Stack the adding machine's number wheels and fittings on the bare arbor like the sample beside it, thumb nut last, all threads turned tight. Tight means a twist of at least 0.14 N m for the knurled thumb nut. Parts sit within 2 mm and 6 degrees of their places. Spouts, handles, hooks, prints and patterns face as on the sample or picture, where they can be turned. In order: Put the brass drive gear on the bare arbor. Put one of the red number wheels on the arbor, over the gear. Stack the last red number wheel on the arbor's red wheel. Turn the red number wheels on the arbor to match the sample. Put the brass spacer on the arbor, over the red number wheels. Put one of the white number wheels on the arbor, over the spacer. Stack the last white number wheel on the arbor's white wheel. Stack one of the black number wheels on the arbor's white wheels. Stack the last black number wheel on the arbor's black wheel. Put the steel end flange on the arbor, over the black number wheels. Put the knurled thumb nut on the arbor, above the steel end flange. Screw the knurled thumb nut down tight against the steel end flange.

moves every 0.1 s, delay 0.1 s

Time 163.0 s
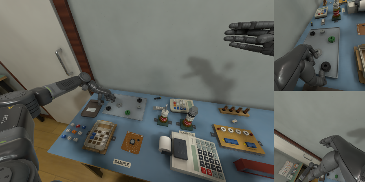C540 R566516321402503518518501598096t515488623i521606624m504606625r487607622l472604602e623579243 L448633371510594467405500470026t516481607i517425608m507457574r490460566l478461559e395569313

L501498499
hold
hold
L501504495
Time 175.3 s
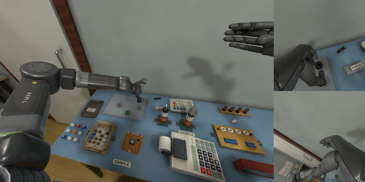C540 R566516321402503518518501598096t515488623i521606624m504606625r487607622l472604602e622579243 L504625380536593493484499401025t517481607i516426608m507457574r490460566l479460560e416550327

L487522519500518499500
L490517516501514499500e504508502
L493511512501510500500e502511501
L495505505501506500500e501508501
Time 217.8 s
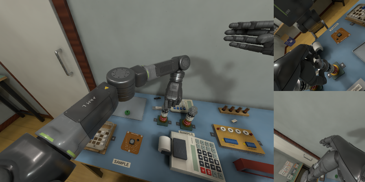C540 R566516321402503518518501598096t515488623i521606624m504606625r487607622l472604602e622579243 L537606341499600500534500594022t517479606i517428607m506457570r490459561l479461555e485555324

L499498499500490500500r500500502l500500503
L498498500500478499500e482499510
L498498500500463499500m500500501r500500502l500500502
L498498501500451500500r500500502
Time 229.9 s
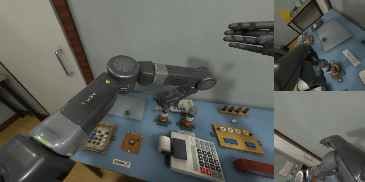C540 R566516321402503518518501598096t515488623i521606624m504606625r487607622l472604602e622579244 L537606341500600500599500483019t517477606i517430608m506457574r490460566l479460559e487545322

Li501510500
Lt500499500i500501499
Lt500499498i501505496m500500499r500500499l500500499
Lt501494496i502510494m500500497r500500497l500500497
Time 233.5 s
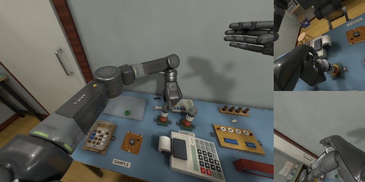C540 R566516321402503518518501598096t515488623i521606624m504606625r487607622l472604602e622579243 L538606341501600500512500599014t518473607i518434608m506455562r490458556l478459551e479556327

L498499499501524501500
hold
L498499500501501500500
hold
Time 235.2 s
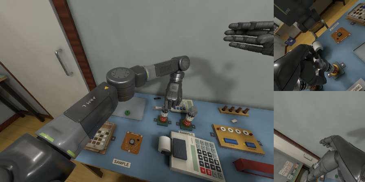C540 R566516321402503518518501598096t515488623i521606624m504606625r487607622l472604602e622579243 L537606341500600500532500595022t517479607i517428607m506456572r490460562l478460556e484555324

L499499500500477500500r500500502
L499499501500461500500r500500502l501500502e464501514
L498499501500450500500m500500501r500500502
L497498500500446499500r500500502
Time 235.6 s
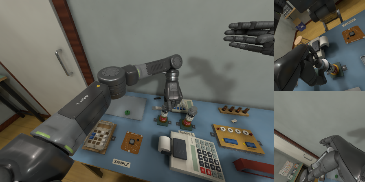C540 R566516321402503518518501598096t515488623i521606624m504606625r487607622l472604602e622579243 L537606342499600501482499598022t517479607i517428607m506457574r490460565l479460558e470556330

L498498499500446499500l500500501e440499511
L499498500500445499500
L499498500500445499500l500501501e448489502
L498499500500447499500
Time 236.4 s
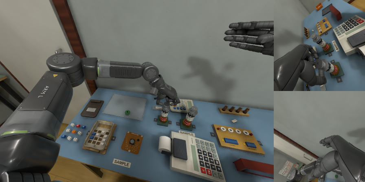C540 R566516321402503518518501598096t515488623i521606624m504606625r487607622l472604602e622579243 L537606342499600500400499496022t517479607i517428607m506457574r490460566l478461560e438542332

L499499499500466500500e506469494
L498499499500466500500e507485497
L499498499500466500500e506505502
L498501499500463500500
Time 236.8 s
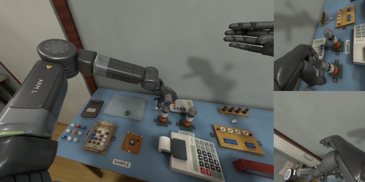C540 R566516321402503518518501598096t515488623i521606624m504606625r487607622l472604602e622579244 L537606342499600499413499450022t517479607i517428607m506457574r490460566l478461560e440535331

L499498500500458500500
L500497499500454500500
L500498499500450500500
L499499499501446500500e547498497
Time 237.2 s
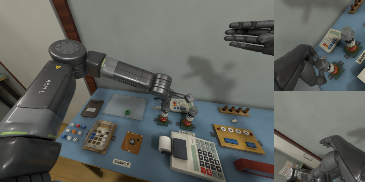C540 R566516321402503518518501598096t515488623i521606624m504606625r487607622l472604602e622579243 L537606342500600499462499408022t517479607i517428607m506457574r490460566l478461560e451535331

L499500499501445500500
L499500498500446501500e548503492
L499500498499445501500
L499499498500445500500
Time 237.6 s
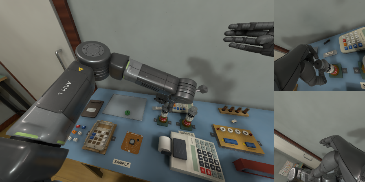C540 R566517321402503518518501598096t515488623i521606624m504606625r487607622l472604602e622579243 L537607342501600500549500413022t517479607i517428607m506457574r490460566l478461560e471537328

L499500497500446500500e538512489
L499499498500446500500
L500498499500446500500
L499499499499457500500
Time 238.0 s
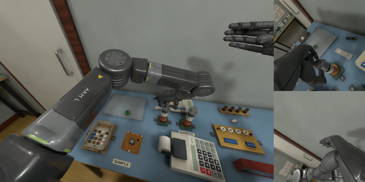C540 R566516321402503518518501598096t515488623i521606624m504606625r487607622l472604602e622579243 L537606341501600501593500464022t517479607i517428607m506457574r490460566l478461560e484543323

L499499499500477500500e512507495
hold
L498499499
hold
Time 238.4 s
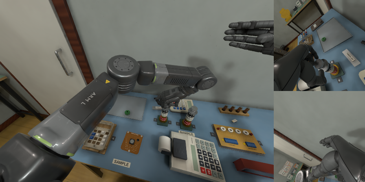C540 R566516321402503518518501598096t515488623i521606624m504606625r487607622l472604602e622579244 L537606341500600501599500484022t517479607i517428607m506457574r490460566l478461560e487545322

hold
L499499500t500495499i500505500
Lt501489499i501510500
Lt500489500i501511501
Lt500496500i500501499
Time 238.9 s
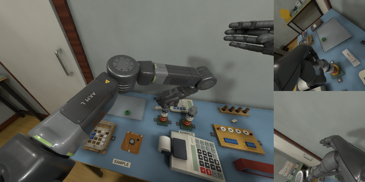C540 R566516321402503518518501598096t515488623i521606624m504606625r487607622l472604602e622579243 L537606341500600501599500483014t517474607i517433608m506457574r490460566l478461560e487544322

Lt500498498i501504497m500500498r500500498l501499498
Lt501494495i502509494m500500497r500500497
Lt501491496i502511495m500500497r500500497l501500497
Lt501490496i502512495m500500497r500500497l500500497
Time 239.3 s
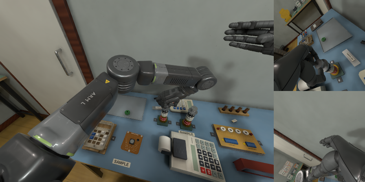C540 R566516321402503518518501598096t515488623i521606624m504606625r487607622l472604602e622579243 L537606341500600501599500483014t517473606i518433607m506457572r490460564l479460558e487545322

L498499499500510500500t501489496i502513495m500500497r500500497
L498499500500531500500m500500497r500500497l500500498e486498507
L498499500500548500500m500500497r500500497l501499498
L498499501500555500500e471484510
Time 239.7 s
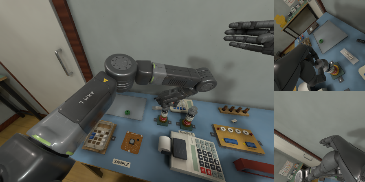C540 R566516321402503518518501598096t515488623i521606624m504606625r487607622l472604602e622579244 L537606341500600501585500447014t518474606i517434608m507456568r490460560l479460554e481543325

L498499501500556500500m500500497r500499497l500499498
L499499501499555500500
L499500501499555500500m500500497l500499498e457490509
L499500501500555500500
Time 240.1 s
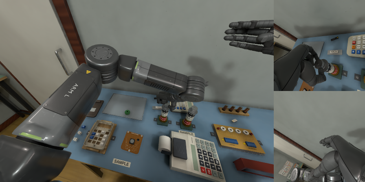C540 R566516321402503518518501598096t515488623i521606624m504606625r487607622l472604602e622579244 L537606342500600500529500404014t518474606i517434608m507456565r490459557l479459552e466537329

L499500500500556500500m500499498r499499499l500499499e452497506
L500500500500555500500
L500500500500553500500e455505501
L500500500499549499500r500498499
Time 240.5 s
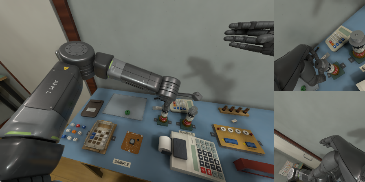C540 R566516321402503518518501598096t515488623i521606624m504606625r487607622l472604602e622579243 L537606342500600500451500413014t518474606i517434608m507455563r490458556l478458551e446537331

L500500499499545500500
Re500500500 L500500499500540500500e483505499
L500500499500536500500
L500500499500535499500
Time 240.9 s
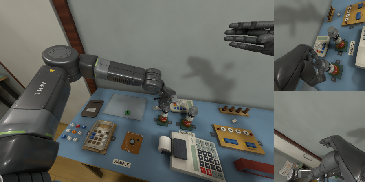C540 R566516321402503518518501598096t515488623i521606624m504606625r487607622l472604602e622579243 L537606342499600500407499464014t518474607i517434608m507455563r490457556l478458551e438539331

L500500499500535499500e499518503
L500500499500535500500
L500500499500535500500
L500500498500538500500e517523504
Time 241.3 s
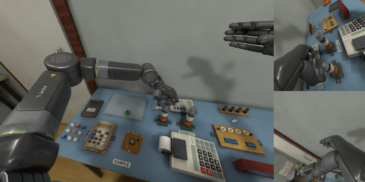C540 R566516321402503518518501598096t515488623i521606624m504606625r487607622l472604602e622579243 L538606342500600500400500508014t518474606i517434608m507455563r490457556l478458551e439548332

L500500498500545500500
L500500498501550501500
L500500498501554500500e551513500
L499500498500556500500
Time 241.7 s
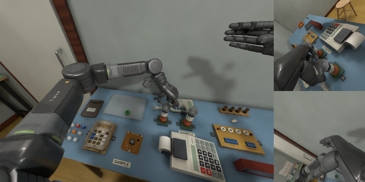C540 R566516321402503518518501598096t515488623i521606624m504606625r487607622l472604602e622579243 L538606342500600500426500567014t518473606i517434608m507455563r490457556l478458551e453556333

L499500498500557500500
L499500498501557501500e564497484
L498500498501556501500
L498499498501549501500
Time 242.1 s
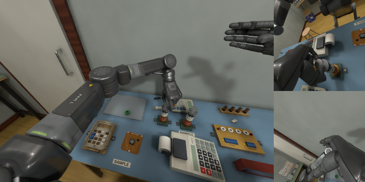C540 R566516321402503518518501598096t515488623i521606624m504606625r487607622l472604602e622579243 L538606341501600500498500600014t518473606i517434608m507455563r490457556l478458551e478556327

L498499499501529501500
L498499499501510501500
hold
hold
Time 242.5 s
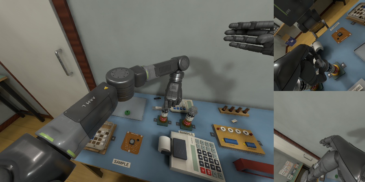C540 R566516321402503518518501598096t515488623i521606624m504606625r487607622l472604602e622579243 L538606341500600500533500594014t519474606i517434608m507455563r490457556l478458551e485556324

Lt499493497i502508496
Lt500498499i501502499
Lt500501500i500499500
Lt500502500i499499500
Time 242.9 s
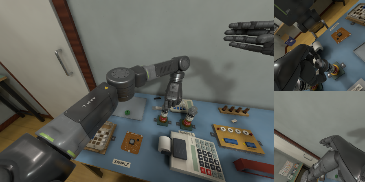C540 R566516321402503518518501598096t515488623i521606624m504606625r487607622l472604602e622579243 L537606341500600500533500594016t519475607i517432608m507455563r490457556l478458551e485555324

Lt499503500i499498500
Lt500503500i500498500
Lt500504501i500496500
Lt499502500m500501503r500502502l500501502
Lm500501507r500501504l501502503
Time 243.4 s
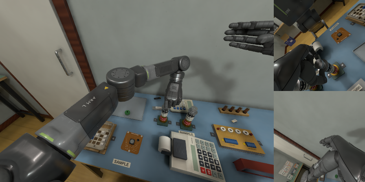C540 R566516321402503518518501598096t515488623i521606624m504606625r487607622l472604602e622579243 L537606341500600500533500594022t518479607i517429608m507456563r490457556l478458551e485555324

Lm500501508r500503504l501502506
L499499499500498500500t499500500m500500506r500501506l500501503
L499499499500491500500m500500505r500500504
L499499500500480500500r500500504l500500502e485500507
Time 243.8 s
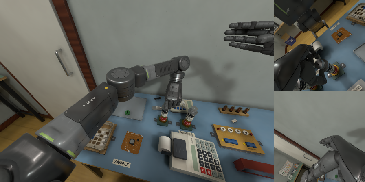C540 R566516321402503518518501598096t515488623i521606624m504606625r487607622l472604602e622579243 L538606341499600500528500596021t517479607i517428608m507457572r490460563l478460556e484556325

L498499501500465500500
L498499501500452499500r500500502
L497499500500447499500l500500502e441502517
L498498500500447499500r500500501
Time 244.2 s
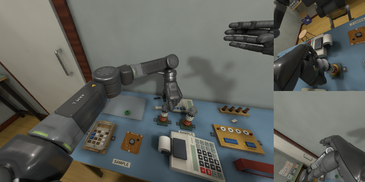C540 R566516321402503518518501598096t515488623i521606624m504606625r487607622l472604602e622579243 L538606341499600500459499591021t517479607i517428608m507457574r490459566l478460559e466556331

L499498500500446500500l501500501
L499498500500446499500e447491503
L498498500500447499500
L498498499500450499500l500501500e465473497
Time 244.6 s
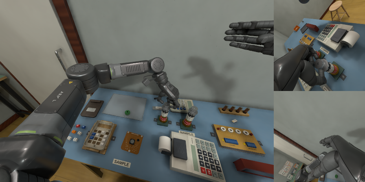C540 R566516321402503518518501598096t515488623i521606624m504606625r487607622l472604602e622579243 L537606342498600500410499544021t517479607i517428608m507457574r490460566l479460559e444553333

L499499499500456499500
L499499499500462499500e488465494
L499499499500465499500
L499498499500466500500
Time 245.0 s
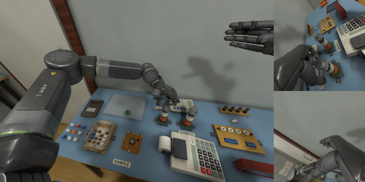C540 R566516321402503518518501598096t515488623i521606624m504606625r487607622l472604602e622579243 L537606342500600500401500487021t517479607i517428608m507457574r490460566l479461559e438538331

L498499498500467500500e506482496
L499499499500467500500e505493499
L498499500500463500500
L499497500500459500500
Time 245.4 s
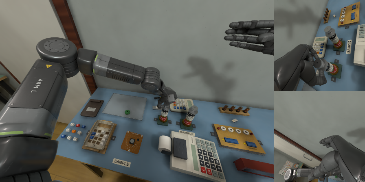C540 R566516321402503518518501598096t515488623i521606624m504606625r487607622l472604602e622579243 L537606342500600499419499442021t517479607i517428608m507457574r490460566l479461559e442533330

L499500499500455500500
L500499499501450500500e540494498
L500499499501447500500
L499499499500446500500e547498494
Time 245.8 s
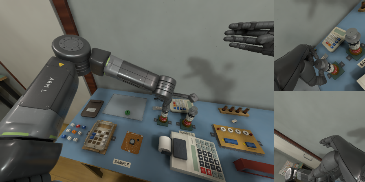C540 R566516321402503518518501598096t515488623i521606624m504606625r487607622l472604602e622579243 L537606342500600500475500403021t517479607i517428608m507457574r490460566l479461559e456531329

L499499498500446500500
L499499498500446501500
L499499498499446501500e543510490
L498499498499447500500
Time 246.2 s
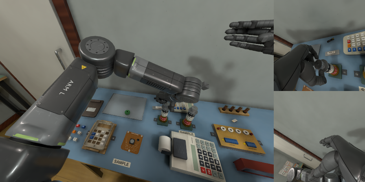C540 R566516321402503518518501598096t515488623i521606624m504606625r487607622l472604602e622579243 L537606342501600500552500414021t517479607i517428608m507457574r490460566l479461559e474533325

L499499498500455500500
L499500498500474501500
hold
hold
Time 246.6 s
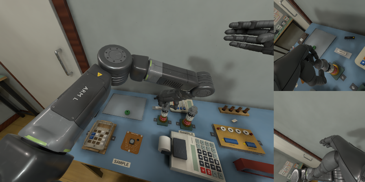C540 R566516321402503518518501598096t515488623i521606624m504606625r487607622l472604602e622579243 L537606341500600500582500443021t517479607i517428608m507457574r490460566l479461559e482538323

Lt500498500i500502500
Lt501492500i501508500
Lt501488500i501512500
Li500506500
